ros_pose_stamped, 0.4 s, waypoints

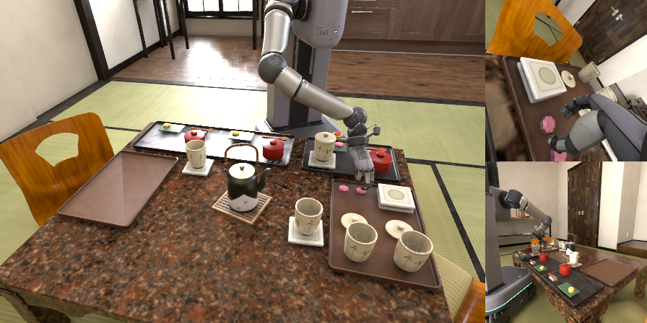R 535 -52 374, -1 0 -100, 99 -13 -1, 39, tips 12 13 104, 20 65 105, 5 65 105, -8 34 55. Base. Camera 1159 -591 996, -79 20 -58, 26 97 -3
pose: {position: {x: 0.5346, y: -0.0521, z: 0.3743}, orientation: {x: -0.750, y: -0.661, z: 0.002, w: 0.002}}
gripper: {position: 0.0394}
thumb: {thumb_x: 0.0123, thumb_y: 0.0132, thumb_z: 0.1043}
index: {index_x: 0.0195, index_y: 0.0651, index_z: 0.1050}
middle: {middle_x: 0.0053, middle_y: 0.0653, middle_z: 0.1049}
ring: {ring_x: -0.0081, ring_y: 0.0336, ring_z: 0.0549}
base: {forward: 0.0000, left: 0.0000, turn_left: 0.000}

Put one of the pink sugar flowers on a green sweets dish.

pose: {position: {x: 0.5382, y: -0.0477, z: 0.3429}, orientation: {x: -0.750, y: -0.661, z: 0.000, w: 0.001}}
gripper: {position: 0.0397}
thumb: {thumb_x: 0.0123, thumb_y: 0.0122, thumb_z: 0.1043}
index: {index_x: 0.0195, index_y: 0.0653, index_z: 0.1050}
middle: {middle_x: 0.0054, middle_y: 0.0658, middle_z: 0.1049}
ring: {ring_x: -0.0081, ring_y: 0.0336, ring_z: 0.0550}
